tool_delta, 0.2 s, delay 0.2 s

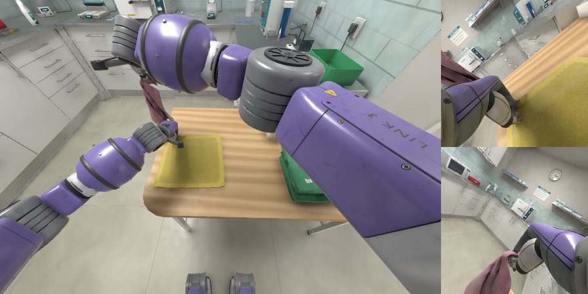R -251 244 491, -14 93 35, -35 -38 86, 0, tips 16 40 122, 16 58 124, 7 45 63, -10 43 56. L -197 486 427, -7 98 21, -4 21 -98, 1, tips 15 -35 124, 16 -58 125, 6 -44 75, -10 -40 66. Base. Head 0 52. Camera 1311, 0 78 62, 100 0 0

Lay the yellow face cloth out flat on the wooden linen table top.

R500500500t500507498i501491497m500500501r500500500 L500500508500500500501t500499500i500500500m500500500r500500500 B500500500
